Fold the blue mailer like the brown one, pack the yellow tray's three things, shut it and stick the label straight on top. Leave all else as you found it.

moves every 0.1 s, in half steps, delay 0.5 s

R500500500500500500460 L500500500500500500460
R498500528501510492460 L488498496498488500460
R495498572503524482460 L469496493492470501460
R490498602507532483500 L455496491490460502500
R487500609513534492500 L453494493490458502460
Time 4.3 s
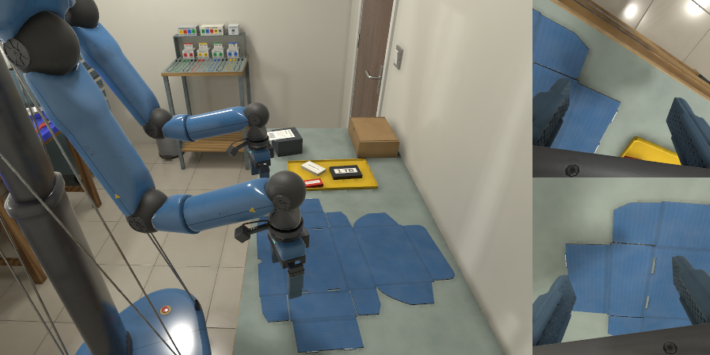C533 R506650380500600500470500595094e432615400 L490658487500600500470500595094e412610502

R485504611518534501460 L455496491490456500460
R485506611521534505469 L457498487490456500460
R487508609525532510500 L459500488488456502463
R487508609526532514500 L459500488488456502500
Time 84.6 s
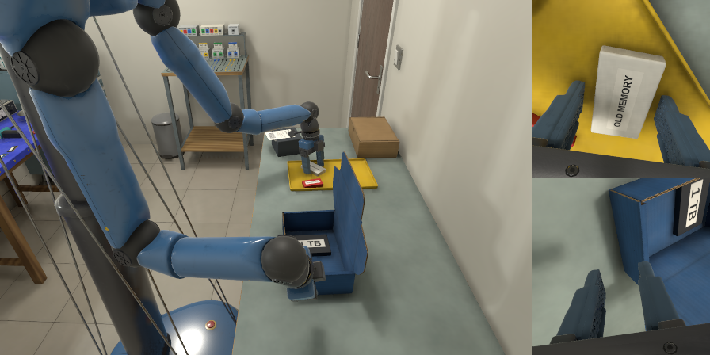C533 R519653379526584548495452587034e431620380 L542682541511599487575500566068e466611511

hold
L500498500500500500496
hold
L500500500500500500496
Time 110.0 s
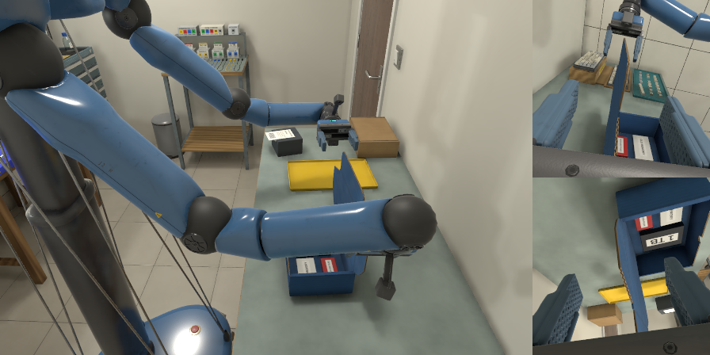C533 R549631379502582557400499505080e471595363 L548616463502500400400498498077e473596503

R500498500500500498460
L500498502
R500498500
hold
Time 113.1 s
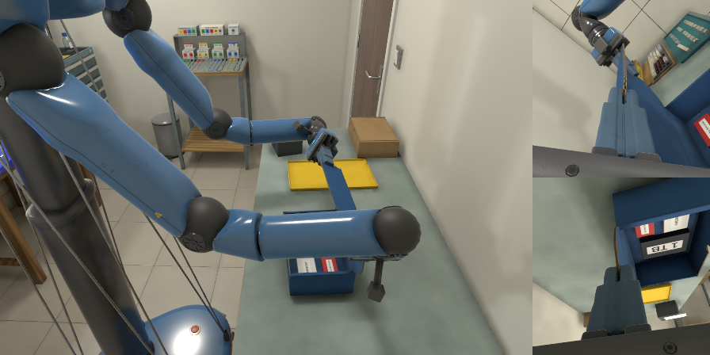C533 R548640386502582557400500504002e469598367 L537622449502500400456590499002e459608494

L506524501500498433500
L510522502502498434500
L512522502502498434500
L516520500500498431500
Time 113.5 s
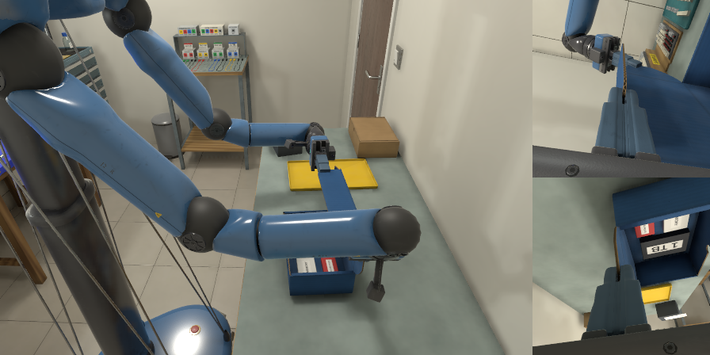C533 R548640386502582557400499504002e469598367 L536628449502500400505600500002e458608494

L516516500502498438500
L510508502500498462500
L502500502500500488500
L492492501499500520500
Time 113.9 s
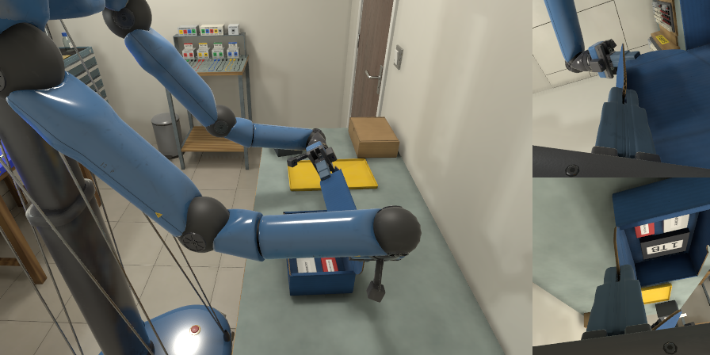C533 R548640386502582557400499504002e469598367 L538633449502500400552586501002e462606494

L486484502499500544500
L484480502498500554500
L484478502497500556500
L488478500497498558500
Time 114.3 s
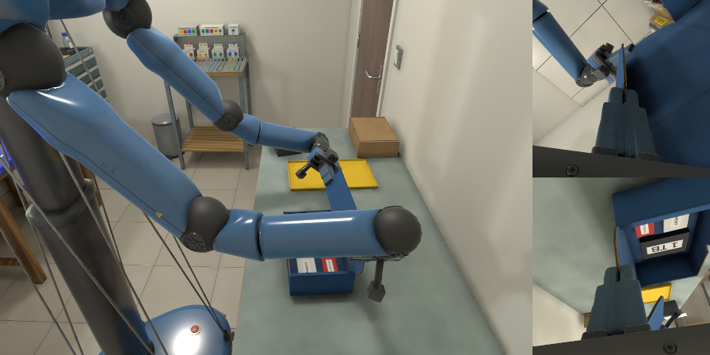C533 R548640386502582557400499504002e469598367 L540636449502500400578563502002e467602495

L492480501498500554500
L496486501497500532500
hold
hold
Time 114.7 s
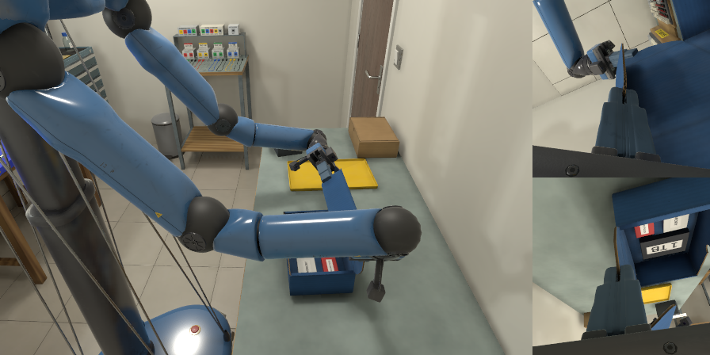C533 R548640386502582557400499504002e469598367 L538633449502500400553585502002e463605495

hold
L498498502500498500540
L498498502500498500540
L500498502500500498540
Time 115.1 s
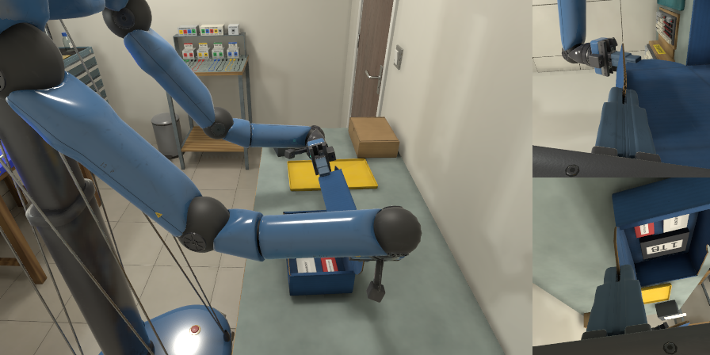C533 R548640386502582557400499504002e469598367 L536630449502500400524597501002e460608494

L500498500500500498540
L500500500500500500540
L498500500498500500535
L500500500
hold
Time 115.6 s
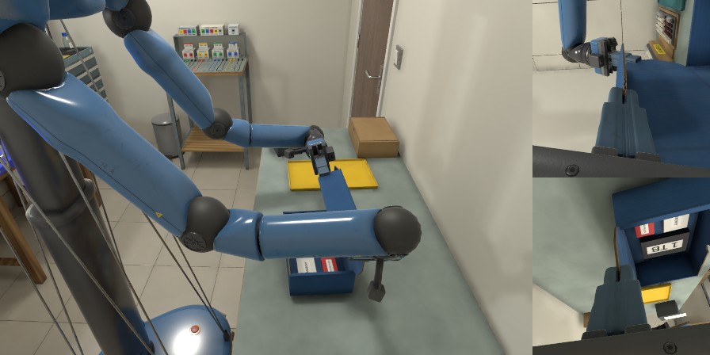C533 R548640386502582557400499504002e469598367 L536630449503500400524597501006e459608494

hold
hold
hold
hold
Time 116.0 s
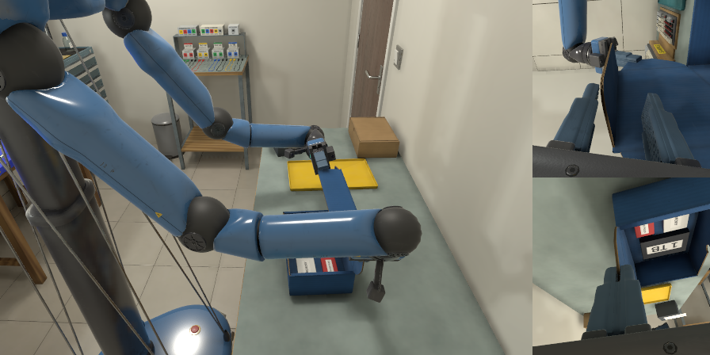C533 R548640386501582557400499504002e469598367 L536630449502500400524597500050e459608494

L498500524
L498500566
L497498583505502495500
L500496567513508484500
L501496545518512474500
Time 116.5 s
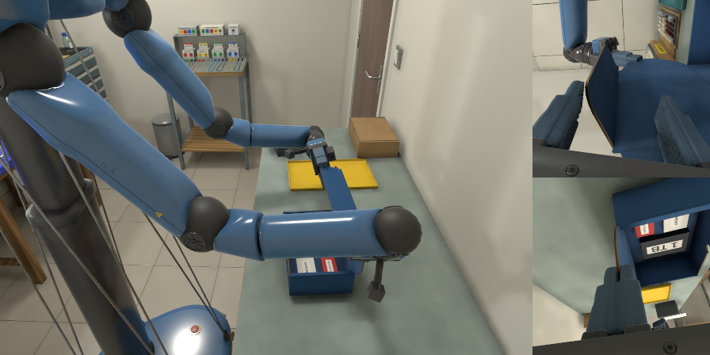C533 R548640386501582557400499504002e469598367 L536630449502499400524597500069e459608494

L504498527523514467500
L505498517524516461500
L506496513523516453500
L506496511524514447500
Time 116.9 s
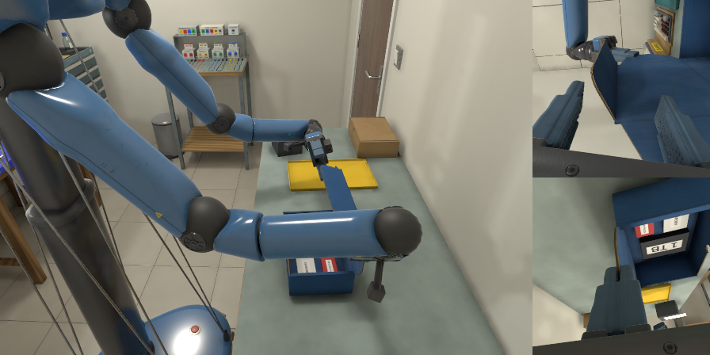C533 R548640386501582557400499504002e469598367 L536630462501502400527596502069e461606499

L508496511526514447500
L508498511530514450500
L511498510532514452500
L511496508535516455500
